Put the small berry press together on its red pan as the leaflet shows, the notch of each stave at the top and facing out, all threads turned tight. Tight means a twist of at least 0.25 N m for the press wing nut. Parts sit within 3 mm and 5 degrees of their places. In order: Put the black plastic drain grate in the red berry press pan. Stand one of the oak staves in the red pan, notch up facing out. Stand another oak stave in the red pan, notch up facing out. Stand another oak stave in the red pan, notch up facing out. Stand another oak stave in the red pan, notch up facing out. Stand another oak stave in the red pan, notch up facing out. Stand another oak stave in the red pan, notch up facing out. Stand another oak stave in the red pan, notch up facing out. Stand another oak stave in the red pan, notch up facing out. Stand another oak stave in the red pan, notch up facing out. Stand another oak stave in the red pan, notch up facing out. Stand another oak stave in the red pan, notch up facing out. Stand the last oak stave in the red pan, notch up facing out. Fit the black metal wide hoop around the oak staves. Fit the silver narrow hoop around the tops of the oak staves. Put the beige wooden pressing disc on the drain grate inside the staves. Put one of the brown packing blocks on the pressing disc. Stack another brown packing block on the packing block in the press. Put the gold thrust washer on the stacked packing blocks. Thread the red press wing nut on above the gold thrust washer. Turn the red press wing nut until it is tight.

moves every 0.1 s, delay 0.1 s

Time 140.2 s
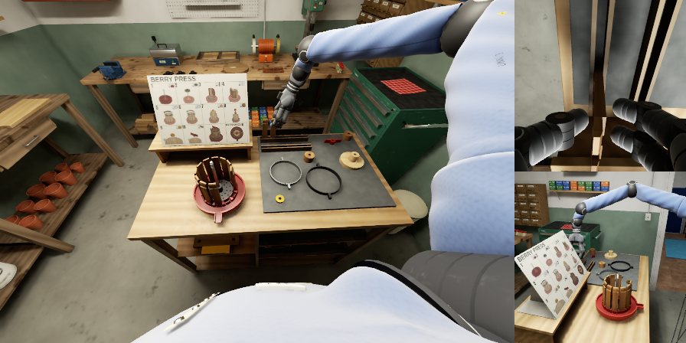C550 R521630445463593494506495400023t500476677i515522678m485522678e615515363 E490550

hold
R499498499
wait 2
R499497498
hold
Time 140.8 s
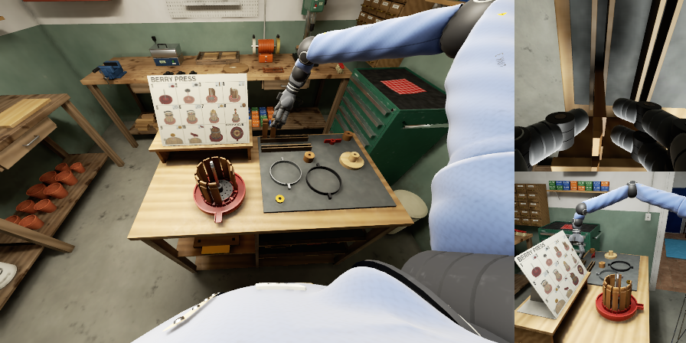C550 R521630445463593494505496400023t500476677i515522678m485522678e615515363 E490550

hold
hold
Rt500505500i500495500m500495500
hold
Rt500505500i500495500m500495500
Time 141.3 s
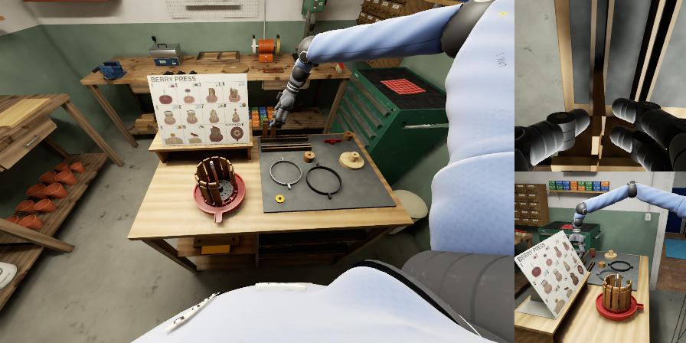C550 R521630445463593494505496400019t500479677i515520678m485520678e615515363 E490550

Rt500505500i500495500m500495500
Rt500505500i500495500m500495500
Rt500505500i500495500m500495500
Rt500502499i500498499m500499499
